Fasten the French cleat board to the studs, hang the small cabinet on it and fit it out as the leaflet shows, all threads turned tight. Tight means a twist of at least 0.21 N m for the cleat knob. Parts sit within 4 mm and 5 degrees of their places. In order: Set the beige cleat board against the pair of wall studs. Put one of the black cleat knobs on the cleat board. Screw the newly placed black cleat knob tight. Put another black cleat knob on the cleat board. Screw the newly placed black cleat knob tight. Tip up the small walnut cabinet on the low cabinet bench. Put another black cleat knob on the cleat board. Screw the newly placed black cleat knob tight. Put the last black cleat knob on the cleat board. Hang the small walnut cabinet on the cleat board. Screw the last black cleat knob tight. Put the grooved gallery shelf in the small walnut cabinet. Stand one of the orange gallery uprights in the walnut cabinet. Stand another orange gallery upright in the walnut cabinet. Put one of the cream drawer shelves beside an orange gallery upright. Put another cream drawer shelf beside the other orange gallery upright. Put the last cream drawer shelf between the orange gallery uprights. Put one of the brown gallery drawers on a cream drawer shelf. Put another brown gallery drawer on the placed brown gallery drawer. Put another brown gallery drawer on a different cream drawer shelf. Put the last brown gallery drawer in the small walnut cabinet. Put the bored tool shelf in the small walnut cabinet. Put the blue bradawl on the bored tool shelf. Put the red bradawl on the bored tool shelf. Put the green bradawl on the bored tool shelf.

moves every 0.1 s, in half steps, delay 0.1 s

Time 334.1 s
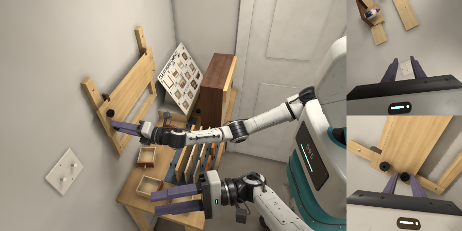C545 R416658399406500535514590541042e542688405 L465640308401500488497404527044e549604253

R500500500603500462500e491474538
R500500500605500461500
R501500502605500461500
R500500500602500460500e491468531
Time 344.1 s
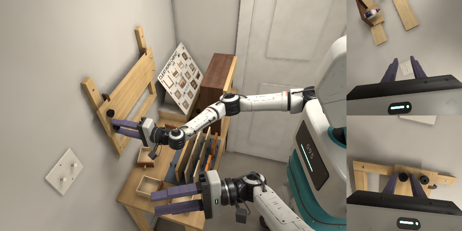C545 R416658399406499534500400498042e537665423 L465639308401499488497404527044e549604253

R500500500603500462500e497456508
R500500500603500462500
R500500500603502462500
R500500500603502462500
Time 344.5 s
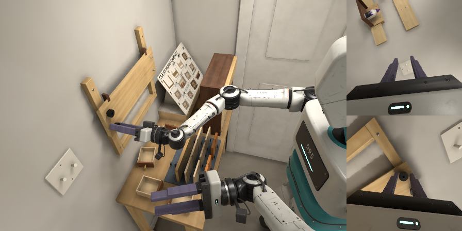C545 R416658399406499534472443422042e536656425 L465639308401499488497404527044e549604253

R499500498603500462500
R500500500604500459500e500452494
R501500497604500459500
R501498497603500462500
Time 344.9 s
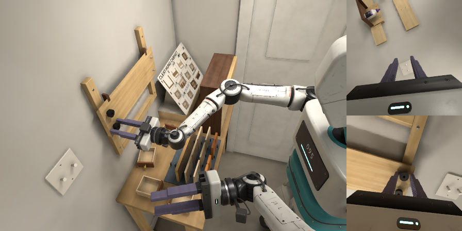C545 R416658399406499535466524409042e536647424 L465639308401499488497404527044e549604253

R500500500603500462500
R500500500603500462500
R500500500580500469493
R500500500539500485500
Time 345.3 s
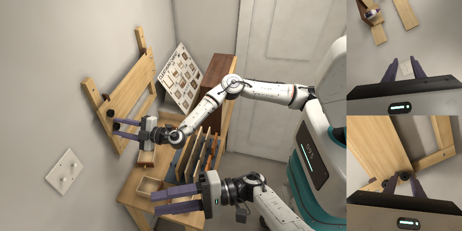C545 R416658399406499534482587454042e536639421 L465639308401499488497404527044e549604253

hold
hold
R500500500498500501493
hold
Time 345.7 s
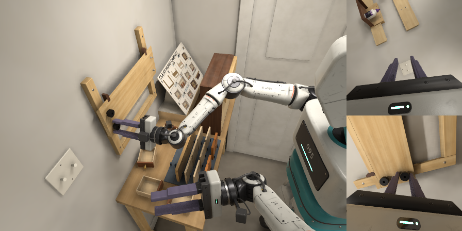C545 R416658399406500534486591462029e536637420 L465639308401500488497404527044e549604253

R501496502500500500493
Re500492496
R501496502476500509493
R500496500434500524500
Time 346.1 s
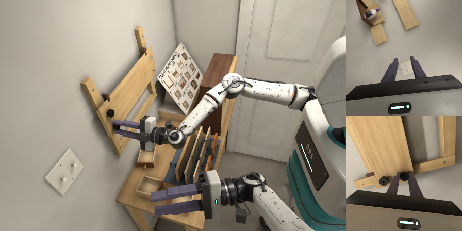C545 R416658399406500534485591460029e536637420 L465640308401500488497404527044e549604253

R500496500406500534500
R500498500397500538500
R500498500395500539500
R500498500397500538500e498534507
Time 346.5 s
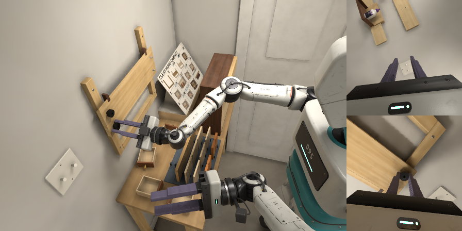C545 R416658399406500534468538413029e536644423 L465639308401500488497404527044e549604253

R499498498397500538500
R499498498397500538500
R499498498395500539500
R499498496395500539500
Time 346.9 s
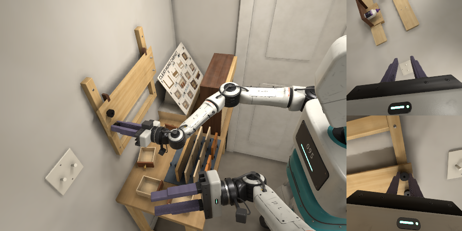C545 R416658399406500535469457415029e536652425 L465639308401499488497404527044e549603253

R499498496397500538500
R498498494397500538500e504534494
R498498494395500539500
R498496494395500539500
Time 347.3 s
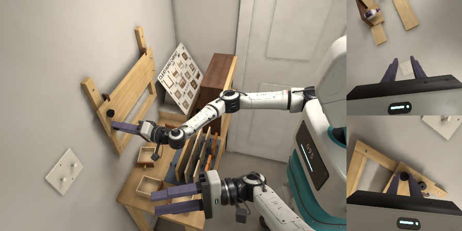C545 R416658400406500535490404473029e537661425 L465640308401500488497404527044e549604253

R498496494398500540500
R498494494398500540500e503534481
R498494494396498541500
R498494494396498541500
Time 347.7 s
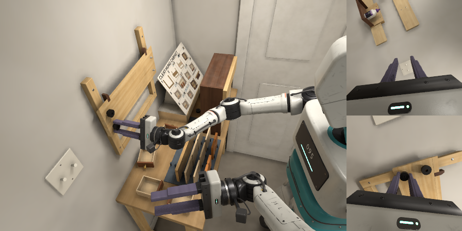C545 R416658400406500535515410540029e538670422 L465639308401500488497404527044e549604253

R498492494396500541500
R498492494396500541500e505528474
R498492494398500540500e505524474
R499492496398500540500e505526470
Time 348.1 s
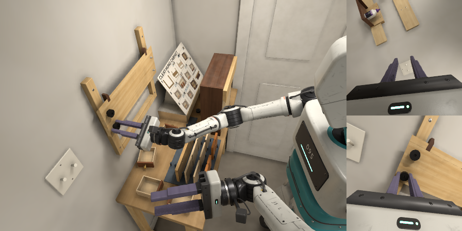C545 R416659399406501535534482592029e539678417 L465640308401500488497404527044e549604253

R499492496396500541500e507526467
R499492496396500541500e508524465
R499492498396500541500e507522463
R499492498398500540500e507518463
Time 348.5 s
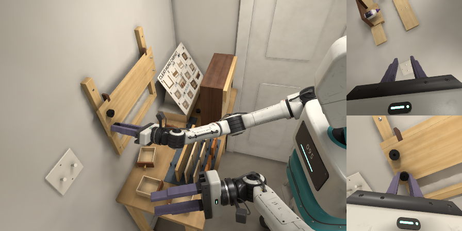C545 R416659399406501534527561574029e541684411 L465639308401499488497404527044e549604253

R499492498398502540500e508516460
R500492500396502541500e507514458
R500494500395500539500e508512460
R500494500395500539500
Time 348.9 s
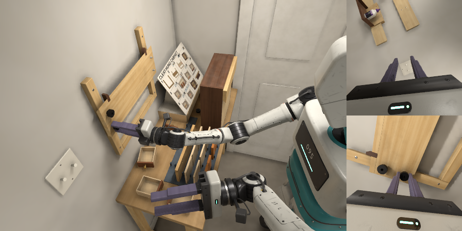C545 R416658399406500534503600507029e543688402 L465640308401500488497404527044e549604253

R500496500420500531500
R500496500463500515500
R500496500491500504500
hold
